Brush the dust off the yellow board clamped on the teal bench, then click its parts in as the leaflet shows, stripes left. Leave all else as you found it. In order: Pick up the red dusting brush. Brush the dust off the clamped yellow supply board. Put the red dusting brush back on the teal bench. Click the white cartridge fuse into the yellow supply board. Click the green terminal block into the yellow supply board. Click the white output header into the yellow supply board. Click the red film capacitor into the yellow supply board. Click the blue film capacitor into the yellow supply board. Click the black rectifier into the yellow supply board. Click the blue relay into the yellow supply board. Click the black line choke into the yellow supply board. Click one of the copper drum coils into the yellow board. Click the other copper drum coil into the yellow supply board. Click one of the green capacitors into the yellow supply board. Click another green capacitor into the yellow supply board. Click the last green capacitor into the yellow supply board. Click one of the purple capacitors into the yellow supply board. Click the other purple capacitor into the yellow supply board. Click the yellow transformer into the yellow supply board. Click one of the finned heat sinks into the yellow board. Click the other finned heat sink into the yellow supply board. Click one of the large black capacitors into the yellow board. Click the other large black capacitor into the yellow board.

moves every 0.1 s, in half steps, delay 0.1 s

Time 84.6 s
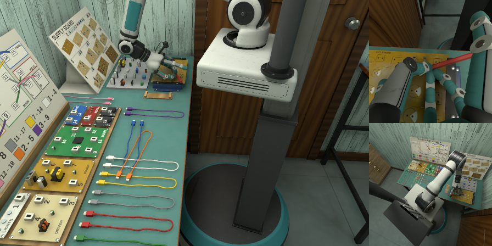C539 R489656536579560509454569445005t500493643i595469642m504513646r493509646l405469642e479527509

R501500490
R501498490t500516489i498500501m486475478r519479478l502501501
R501498490m485474477r519479477l502500501
R501500490t500517488i498501501r520478476
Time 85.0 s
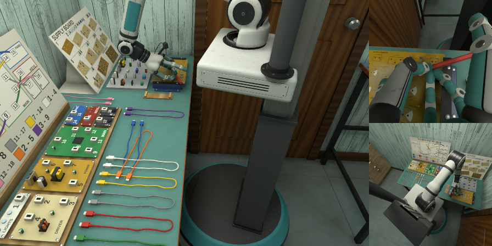C539 R488656533579560509454569445005t500493642i593470643m504513646r493509646l407470643e479526508

R502500492i498501501m485473476r520478475l502500501
R502498492
R501498495t500518487i498501501m484472474r521477473l502501501
hold
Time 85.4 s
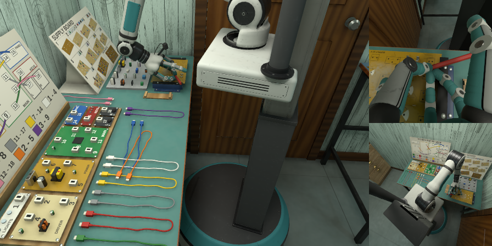C539 R488656532579560509454569445005t500493642i591470644m504513646r493509645l409470644e478526507

hold
R503488501498500501500
R501478502499502505500t500517489i499500501l501501501
R499478505497508518500m487474478r521476472
